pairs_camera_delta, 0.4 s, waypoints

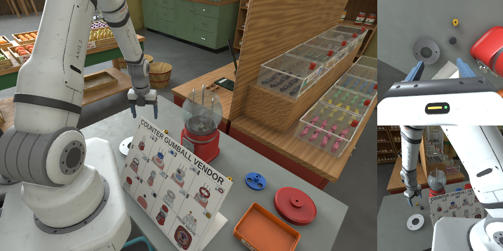R -193 -45 908, -2 78 63, 100 4 -1, 84. Base. Camera 722, 2 -78 -63

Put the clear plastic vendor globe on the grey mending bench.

position x=+84 y=-121 z=-74 rotation rx=-0.1 ry=-0.9 rz=-0.3 | base forward=+0 left=+0 turn_left=+0.0
